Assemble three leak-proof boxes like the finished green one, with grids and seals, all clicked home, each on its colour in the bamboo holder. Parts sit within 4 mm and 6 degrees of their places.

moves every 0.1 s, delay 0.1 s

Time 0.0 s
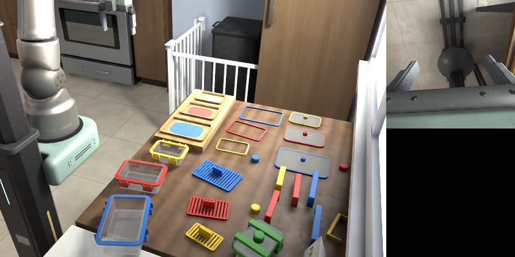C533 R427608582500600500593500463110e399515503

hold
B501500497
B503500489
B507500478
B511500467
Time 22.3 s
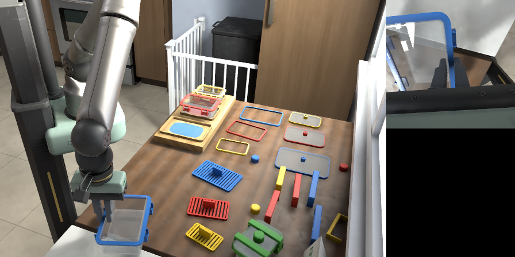C533 R446660401500600500400500503011e459539465

R503478506500498500500
R510473522500491500500
R518473539500485500500
R523478550500481500500
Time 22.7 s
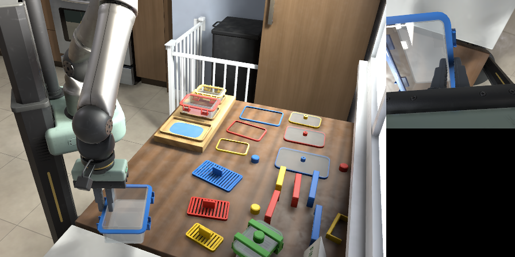C533 R449651408499600500400499494011e455530478

R525485556500478500500
R527489558500477500500
R527491560501477500500
R527494559501477500500
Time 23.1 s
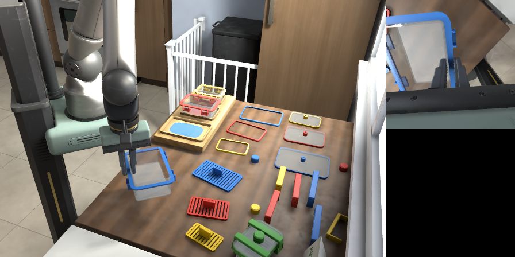C533 R460644433499600499408499461011e444520497

R527496559501477500500
R527498560501477500500
R527499559501477500500
R527501559501477499500
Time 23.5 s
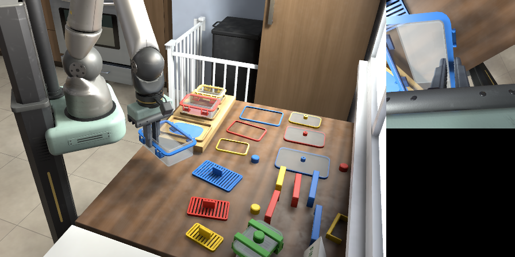C533 R472643459499600499428499431011e434515506

R526503559501478499500
R524505554501480500500
R522506547500482500500
R516508532500488500500
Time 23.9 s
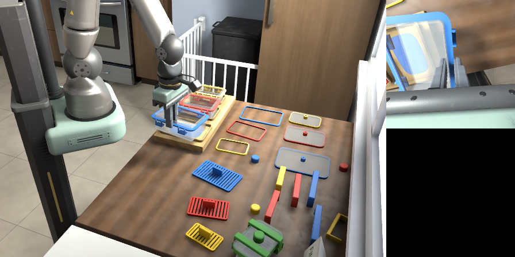C533 R483645484499600499454499411011e434515511

R509509518501493500500
R504505508
R501501502501499499500
hold
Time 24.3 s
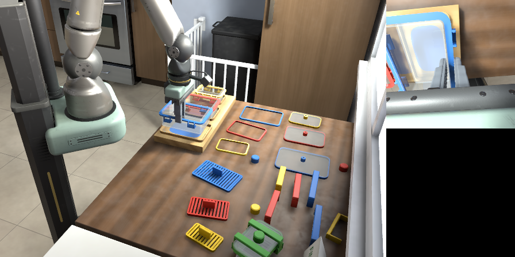C533 R487647492499600499463499407011e437516513

hold
R500506500
R500512499
R500514499
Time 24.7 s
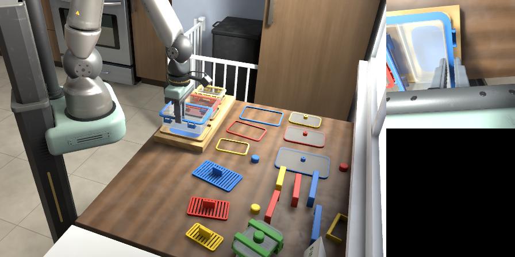C533 R487650492500600500463500407011e440517513

R500512500
R500507500
hold
hold
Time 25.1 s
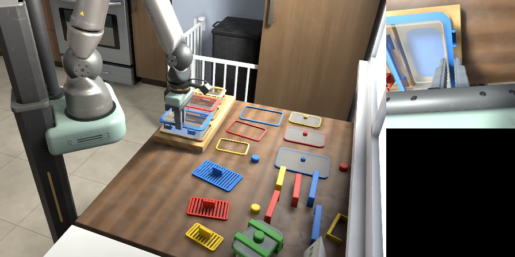C533 R487654491500600500463500407011e444518514

hold
R500501500500500500515
hold
hold
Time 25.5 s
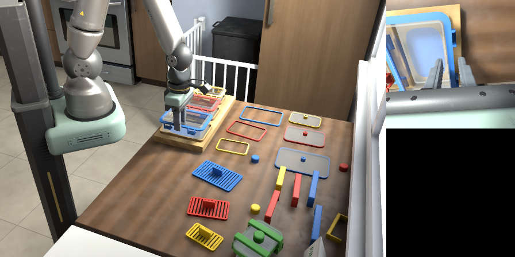C533 R487654491500600500463500407026e444518514

hold
R500494500
R500483500
R506476492500502500504
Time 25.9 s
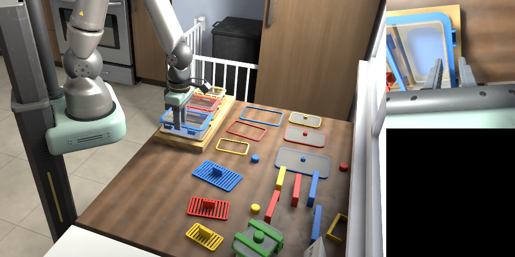C533 R487650491500600500463500407026e440517513

R517475476500504500500
R527482460500507500500
R534493451500509500500
R537505447500510500500
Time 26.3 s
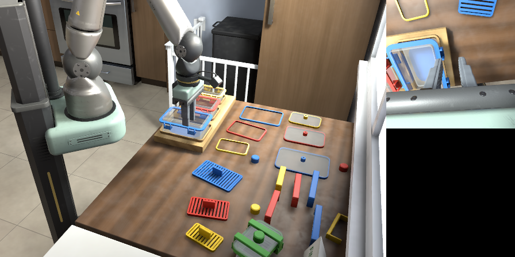C533 R498643476500600500454500411030e445519511

R537514446500510500500e554525487
R533522451500508500500
R527530461499507500500
R517531475499505499500
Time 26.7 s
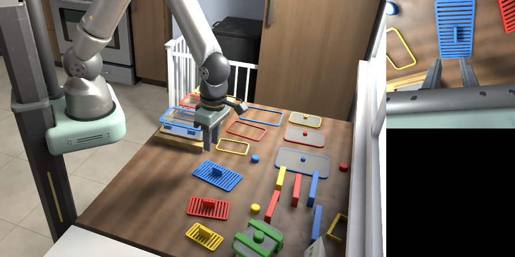C533 R512652455499600500443500418030e468531503

R508525488
R503516496
hold
hold
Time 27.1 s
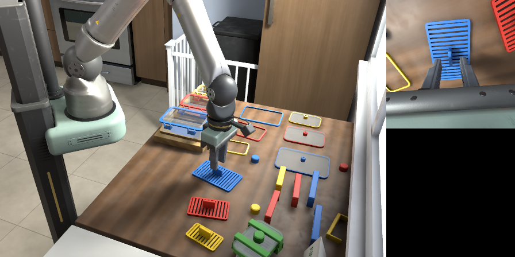C533 R514659451500600500441500419030e473536500

hold
hold
R499508501
R499516501
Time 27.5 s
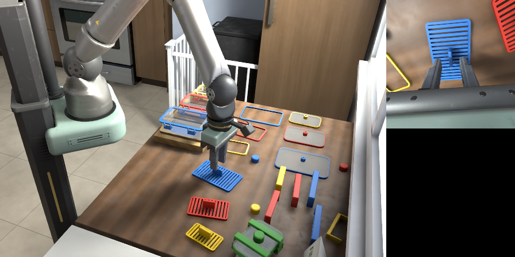C533 R514661452500600500442500419030e474536499

R500517500
R500514500
R500508500
hold
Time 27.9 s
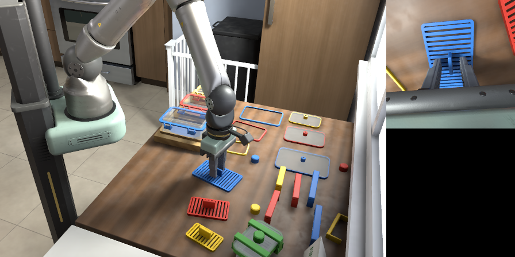C533 R514667452500600500441500419030e477539498

hold
R500500500500500500470
hold
hold
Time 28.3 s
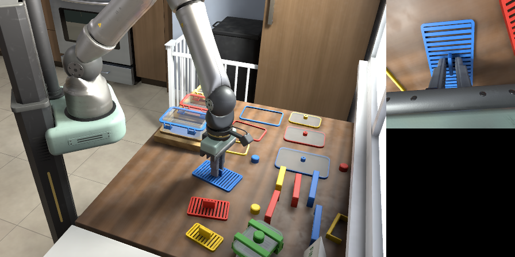C533 R514667452500600500441500419005e477539498

hold
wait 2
R500490500
R499478501
R497464507
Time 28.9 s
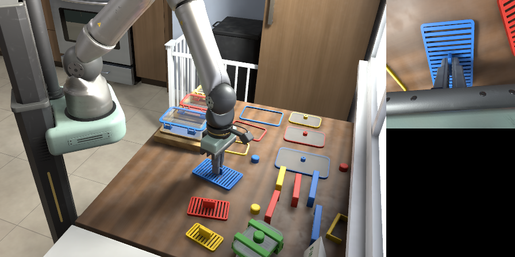C533 R514662452501600500442500419005e474537499

R493456516500498501500
R487456529500495501500
R482462541500494500500
R477473550500493500500
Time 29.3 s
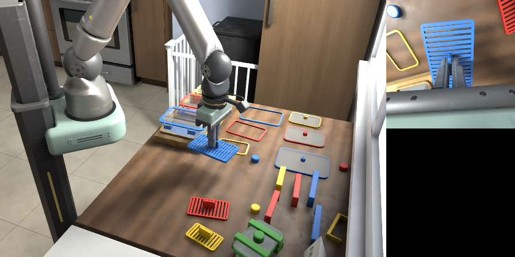C533 R509643464501600500447500416005e457524508

R475483555500492501500
R474493557500492501500
R474500556501492500500
R477506551501493500500
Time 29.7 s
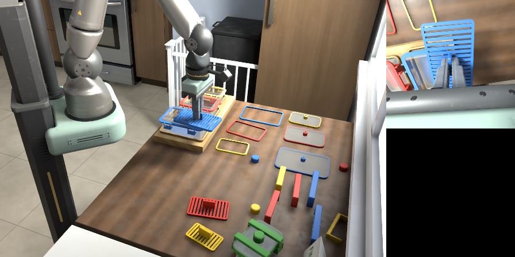C533 R497639489501600499457500410005e437516514

R481510542500494501500
R487512528500496501500
R493511515501498500500
R498507506
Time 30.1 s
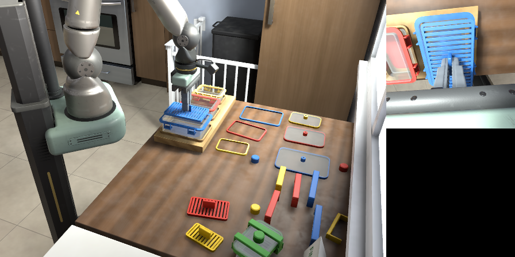C533 R491644502500600500463500407005e434516515

R499502502500499500500
hold
hold
R500507500
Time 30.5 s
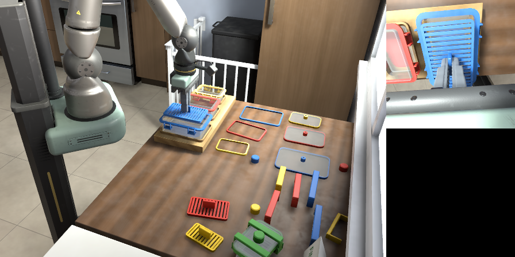C533 R491644503500600500464500407005e435516516

R500515500
R501518500
R500517500
R499517500
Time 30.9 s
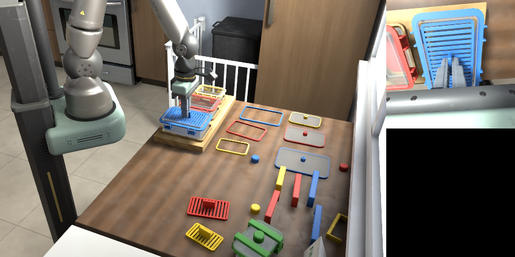C533 R491652503500600500464500407005e442518518

R500517500
R500516499
R500513500
R500507500
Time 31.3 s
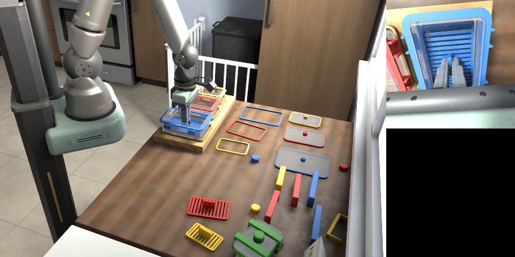C533 R491659503500600500464500407005e450521518

R500502500
hold
hold
R500500500500500500515
hold
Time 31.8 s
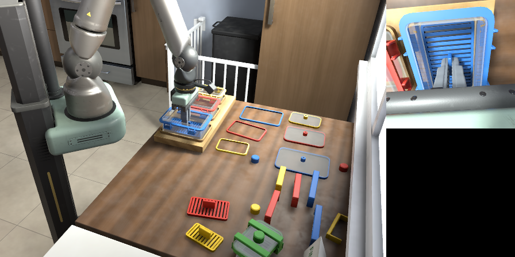C533 R491659503500600500464500407008e450521518

hold
hold
R500495500
R500484500
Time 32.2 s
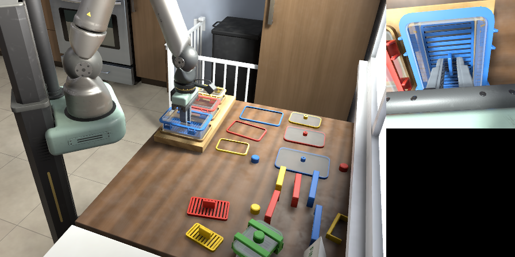C533 R491658503500600500464500407020e449521518

R501473497
R502465492
R504467477500499500510
R508477455500497500500
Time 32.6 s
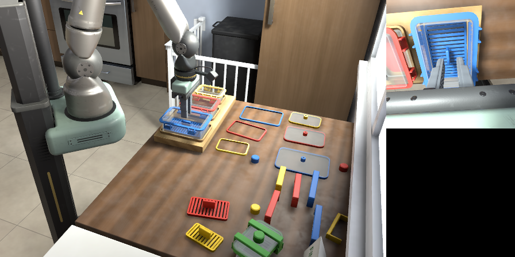C533 R492644498501600500464500407030e436516515

R512488440500496501500
R513493435500496501500e526507491
R513496434499496500500
R513500434499496500500
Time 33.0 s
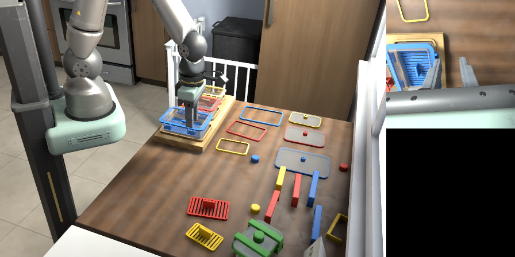C533 R497640473500600500470500405030e442518511

R513503434500496500500
R513506435500496500500
R512511436499496500500
R512517437499496499500
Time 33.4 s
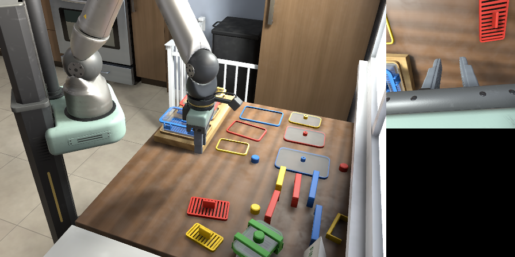C533 R503643440499600500476500403030e461528497

R511524444499496499500
R509530456
R507530471500498500500
R503525486
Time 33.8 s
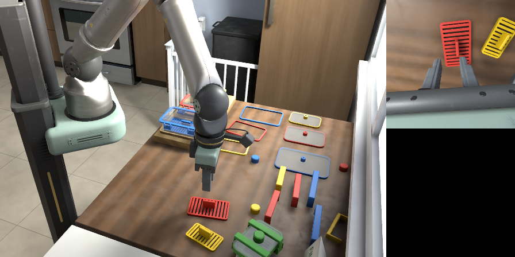C533 R507654421500600500480500402030e470537484

R501515496499500499500
R501506500
hold
hold
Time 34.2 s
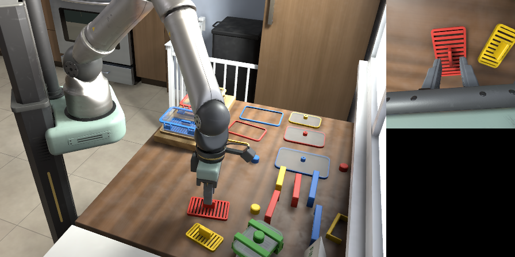C533 R507659419500600500481500402030e473542479

hold
R500508500
R500516500
R500517500
R499514501
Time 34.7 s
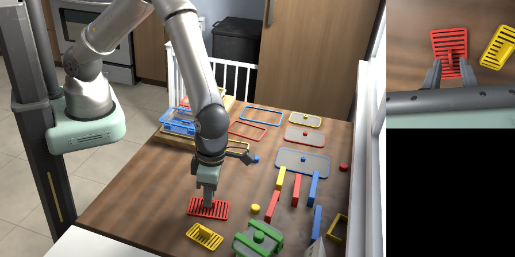C533 R507664419500600500481500402030e475545478

R500508500
hold
hold
R500500501500500500470
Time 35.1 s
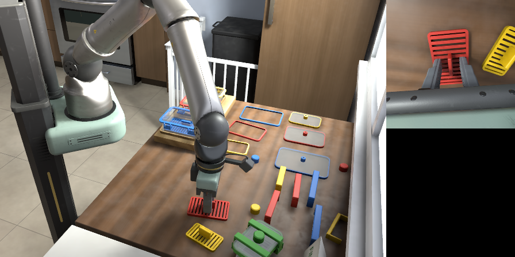C533 R507667419500600500481500402030e476546477

hold
R500500500
hold
hold
hold
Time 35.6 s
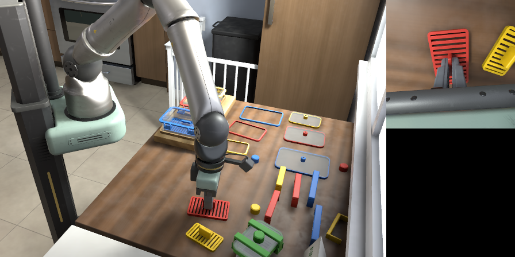C533 R507667419500600500481500402005e476546477

R500489501
R500476504
R499465516500501500500e489479523
R499460531500502501500
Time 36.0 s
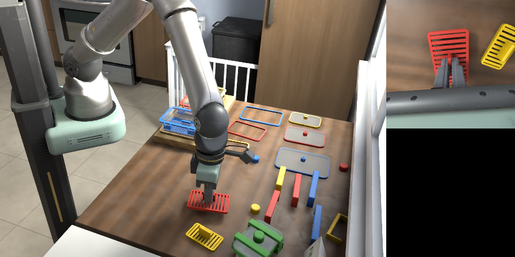C533 R507660421500600500481500402005e474543479

R499464547500502501500
R497472558500503500500
R497479564501503500500
R497485566501503501500
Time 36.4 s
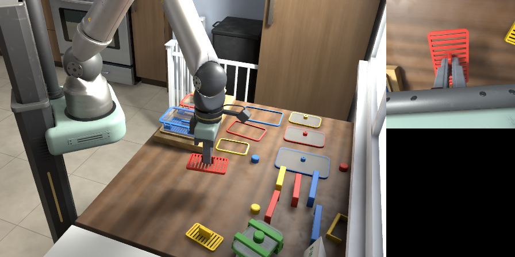C533 R506644447501600499477500403005e461527500

R498490567500503501500
R498492568500503500500
R498495568501503500500
R498497567501504500500
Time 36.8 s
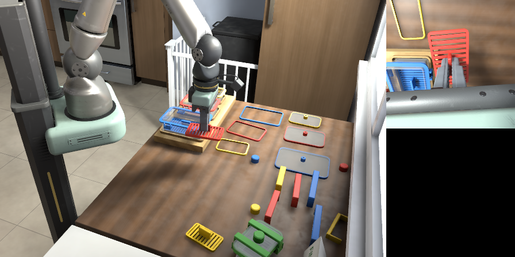C533 R505640477500600499472499404005e449520513

R497499568500504501500
R497501568500503501500
R498504567501503500500
R498505566501503500500
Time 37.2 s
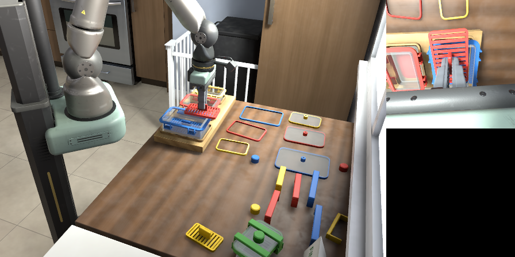C533 R504640503500600499467499406005e442518519

R497507561500503500500
R498509552500503500500
R499510536
R499510521
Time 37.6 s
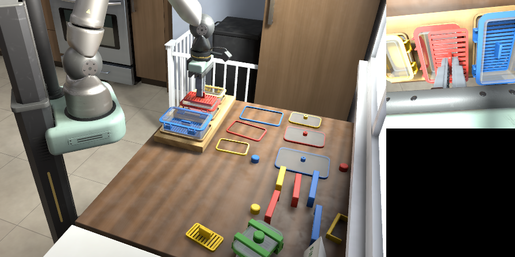C533 R503645530500600499463499407005e442519529

R500506509
R500501502
Re498500503
hold
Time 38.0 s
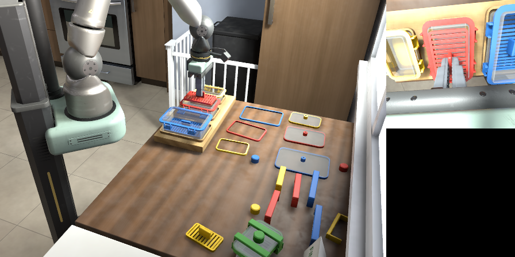C533 R503646532500600499463499407005e442520530

R500500500500500500500
R500501499
R500506500500500499500
R500511500
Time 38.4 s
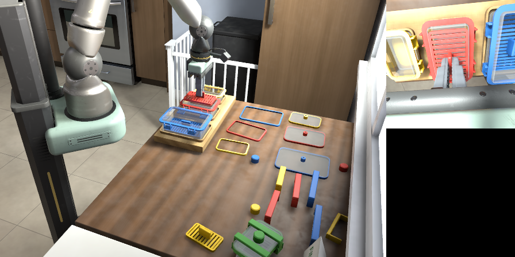C533 R503647532500600499463500407005e443520531

R501514500
R501515500
R500515500
R500514500
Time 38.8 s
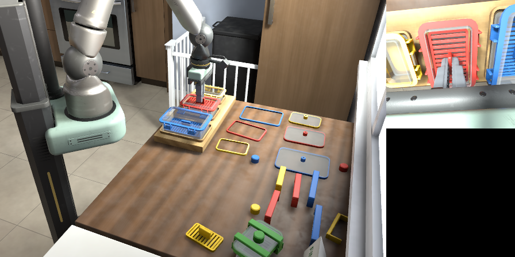C533 R503654532500600499463499407005e448523533

R500513500
R500511500
R499506500
R499502500
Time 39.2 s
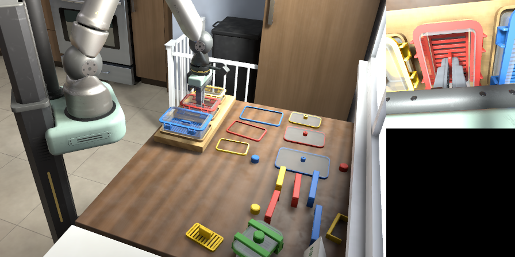C533 R503658532501600499463500407005e451525535

hold
hold
R500501500500500500515
hold
hold
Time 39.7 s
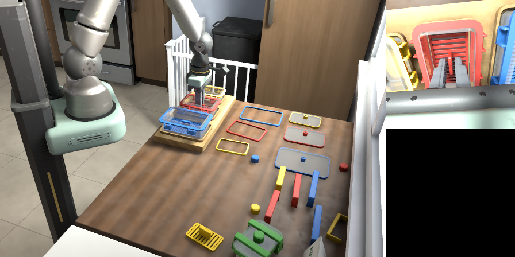C533 R503658532500600500463500407020e452525535

hold
R500494500
R500484500
R500474495
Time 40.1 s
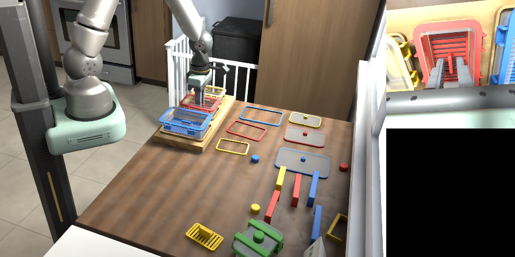C533 R503655532501600500463500407020e449523534

R501469485
R501474469500501500510
R500484449500503500500
R501492436500504500500
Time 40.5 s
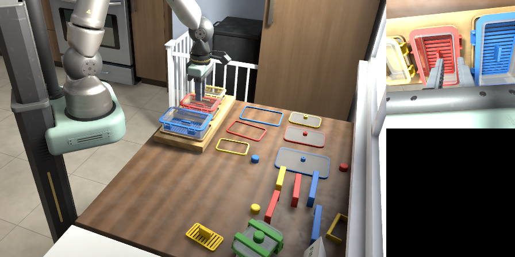C533 R503644518501600500461500408030e442519525

R500496433500504500500
R500498434500504500500
R501499434500503501500
R501500434499503501500
